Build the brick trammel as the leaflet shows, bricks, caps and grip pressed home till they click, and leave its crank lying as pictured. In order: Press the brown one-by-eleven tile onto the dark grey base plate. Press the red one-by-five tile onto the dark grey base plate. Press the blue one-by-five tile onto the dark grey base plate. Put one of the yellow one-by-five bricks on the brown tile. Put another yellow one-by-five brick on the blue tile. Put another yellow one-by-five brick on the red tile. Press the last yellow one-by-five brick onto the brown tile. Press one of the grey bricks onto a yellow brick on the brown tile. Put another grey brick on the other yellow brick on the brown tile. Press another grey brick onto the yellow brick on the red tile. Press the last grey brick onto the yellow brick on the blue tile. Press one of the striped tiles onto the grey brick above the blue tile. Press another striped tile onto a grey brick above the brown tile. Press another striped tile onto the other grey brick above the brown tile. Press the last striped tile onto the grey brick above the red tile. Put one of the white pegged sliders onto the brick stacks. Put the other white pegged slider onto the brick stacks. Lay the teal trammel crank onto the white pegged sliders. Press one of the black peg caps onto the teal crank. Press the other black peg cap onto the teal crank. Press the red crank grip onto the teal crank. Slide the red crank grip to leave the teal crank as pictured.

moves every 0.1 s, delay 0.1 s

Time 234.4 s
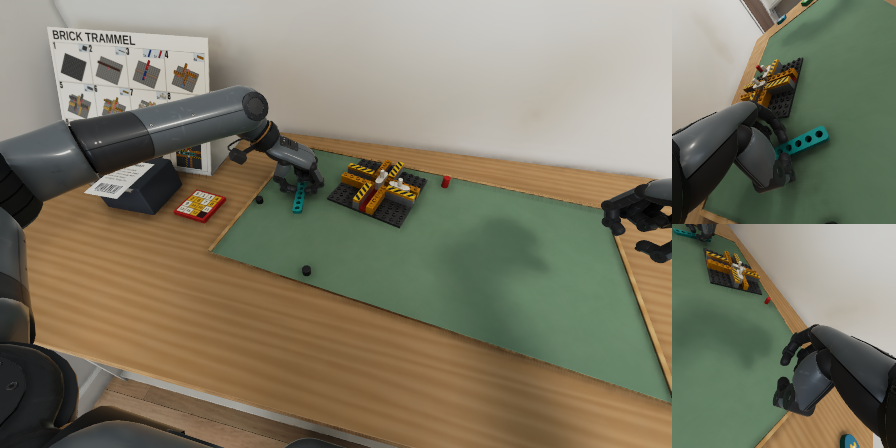C547 R606584317500600501480499598008t517529608i525563609m506544575r487540566e615517206 L478612377501600500401501487006t517471607i525440609m506456570r487460562e400552306

L508472500500489500500
L517467502500480500500
L534473504500473500500
L549484506500469500500
L558493508500468500500
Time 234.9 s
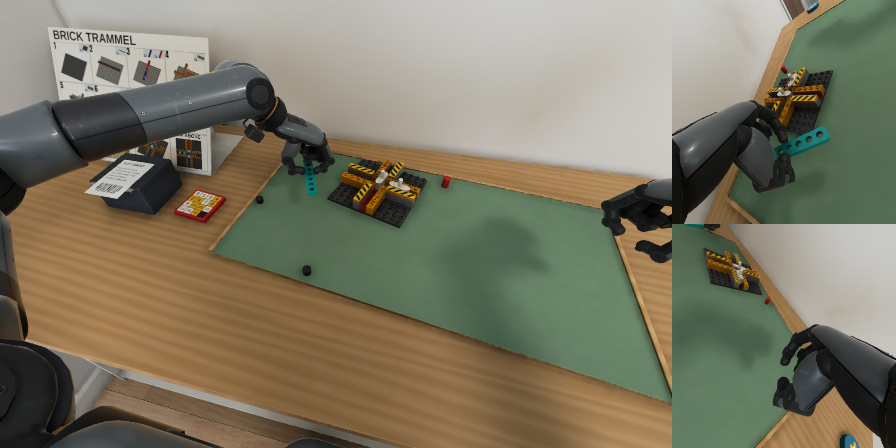C547 R606584317500600501480499598008t517529608i525563609m506544575r487540566e615517206 L486598378500600500408501461006t517471607i525440609m506456567r487459560e401546306

L558498508500469500500
L554501507501471500500
L548503506501474500500
L536504504501480500500
L523505503501487500500e523502509
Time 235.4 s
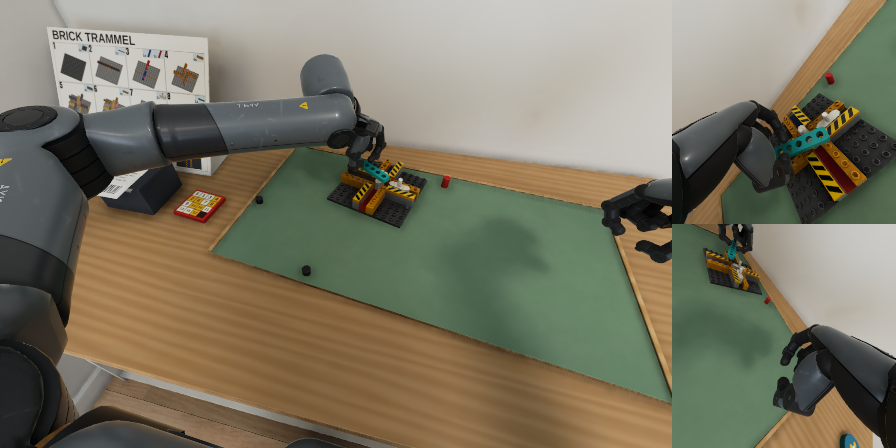C547 R606584317500600501480499598008t517529608i525563609m506544575r487540566e615517206 L516597382500600500443500418006t517471607i525440609m506456567r487459560e421548318

L510504502501493499500
hold
hold
hold
hold
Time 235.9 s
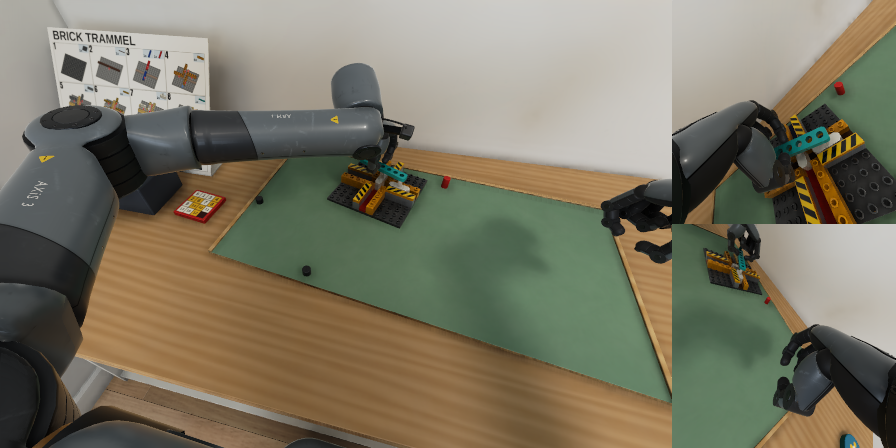C547 R606585317500600501480499598008t517529608i525563609m506544575r487540566e615517206 L522598382501600501453501412006t517471607i525440609m506456567r487459560e427549320

L501502501498502501500
L501504502496503501500
L501503501496502500500
L500502500
L500502500
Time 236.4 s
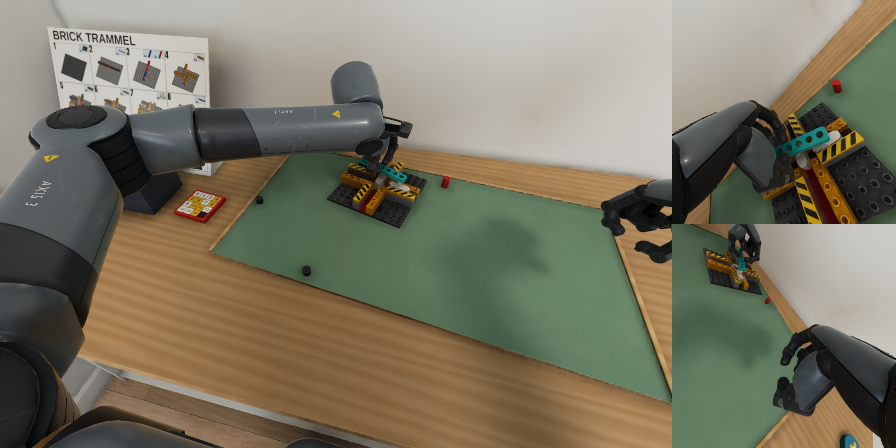C547 R606585317500600501480499598008t517529608i525563609m506544575r487540566e615517206 L522600383500600497451497413006t517471607i525440609m506456567r487459560e428549321

L500503500
L500503500
L500503500
L500504500
L499505500
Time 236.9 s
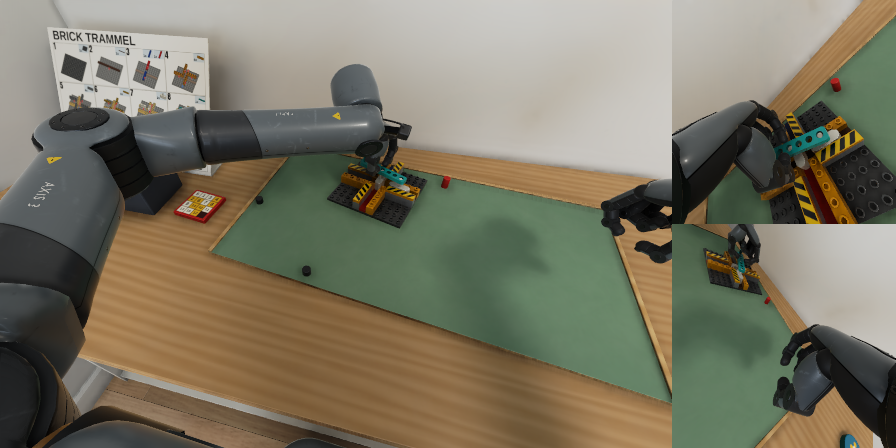C547 R606585317500600501480499598008t517529608i525563609m506544575r487540566e615517206 L522601383500600496451497413006t517471607i525440609m506456567r487459560e429550321

L499505500
L500505500
L500504500
L500503500
L500502500
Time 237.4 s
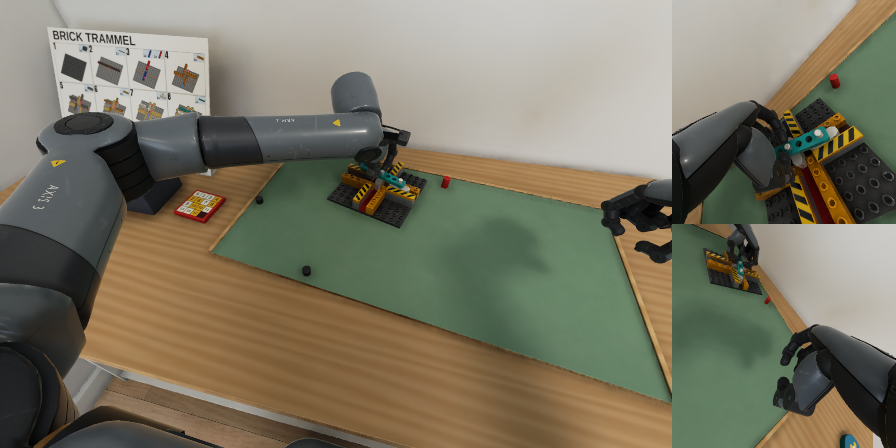C547 R606585317500600501480499598008t517529608i525563609m506544575r487540566e615517206 L522604383500600496451497413006t517471607i525440609m506456567r487459560e429552321

L500502500
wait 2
Lt500499500i500502500
L500500500t501500500i500501500
Lt500501500i500499500
L500499500t500502500i500498500
L500493500t500503500i500497500
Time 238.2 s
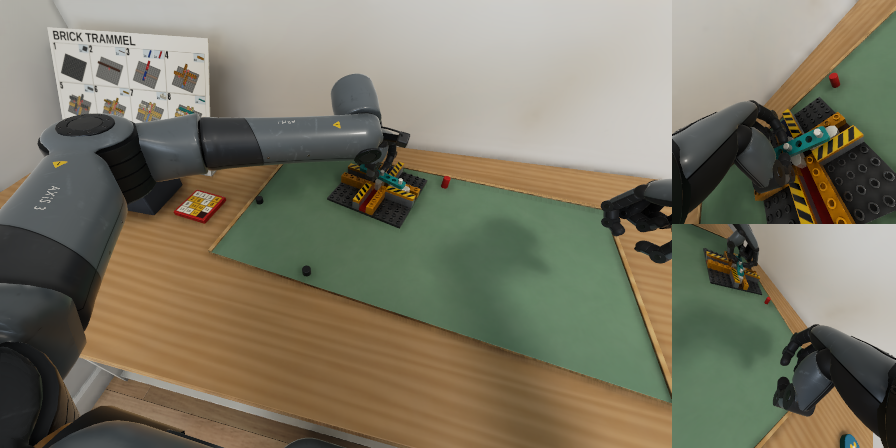C547 R606585317500600501480499598008t517529608i525563609m506544575r487540566e615517206 L522604383500600496451497413007t517471607i525440609m506456567r487459560e429552321

L500485500t500503500i501494500m500500502r500500502
L500476499t500501500m500500505r500501504
L500471499m500500506r500501505
L500474500i500499500m500500505r500501504
L500482500r500500503e501490500
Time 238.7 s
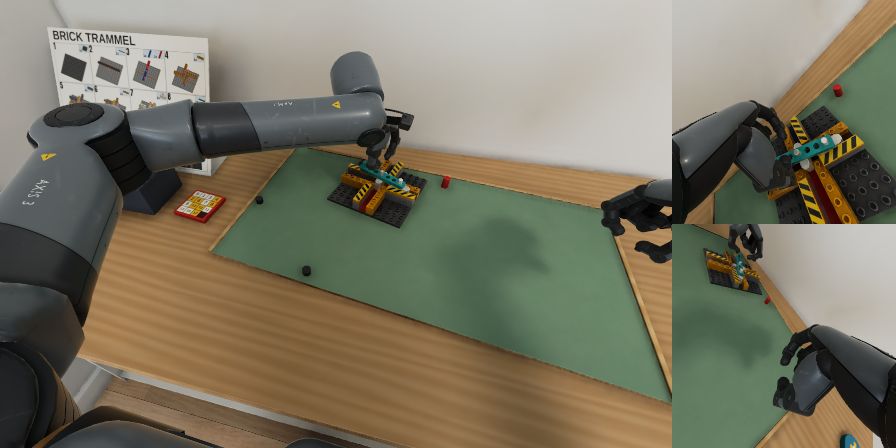C547 R606585317500600501480499598008t517529608i525563609m506544575r487540566e615517206 L522595383500600496451497413012t517474607i526434609m506457571r487460563e429548321

L500491500m500500502e501492500
hold
hold
L500499500
hold
hold
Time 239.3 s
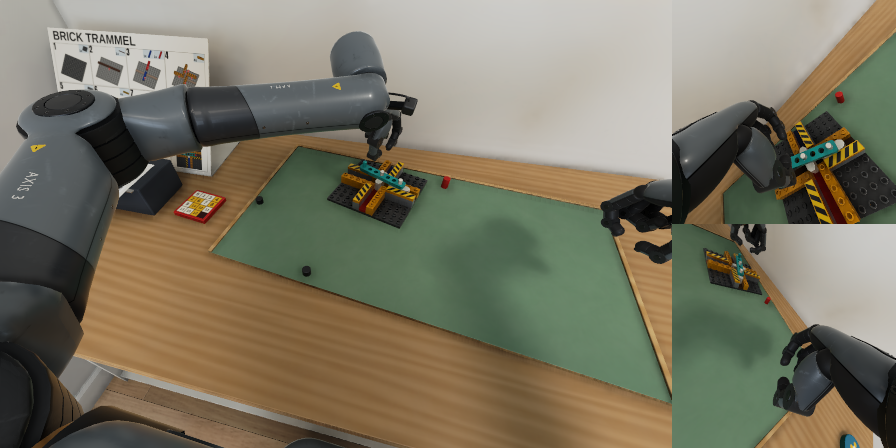C547 R606585317500600501480499598008t517529608i525563609m506544575r487540566e615517206 L522590383500600496451497413012t517474607i526434609m506457575r487460566e429545321

Lt500500501i500499502m500500501
Lt500506508i501491510m500499511
Lt499520515i502476516m500490531
Lt500533514i503467513m500462546
Lt500532507i502472505m500440538
Lm500452520
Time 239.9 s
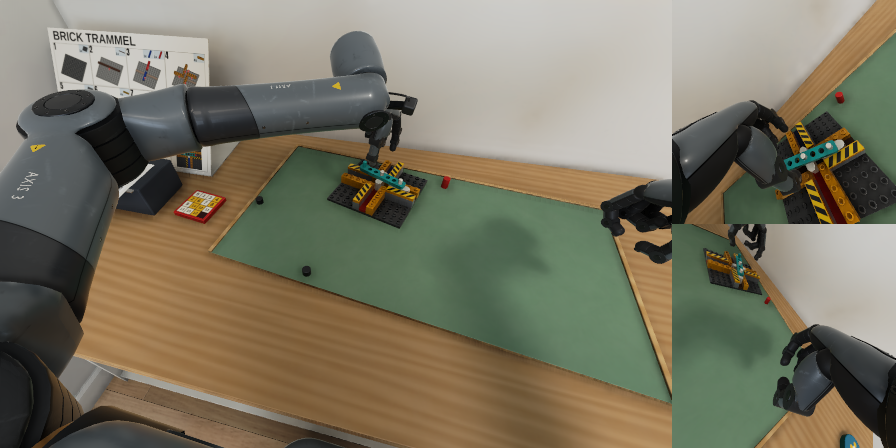C547 R606585317500600501480499598008t517529608i525563609m506544575r487540566e615517206 L522590383500600496451497413060t516498624i528405626m506438615r487460566e429545321

Lt500510498i501493498m500471502
Lm500487499
Li500498499
hold
L495501499t500495501i499505501m500509500
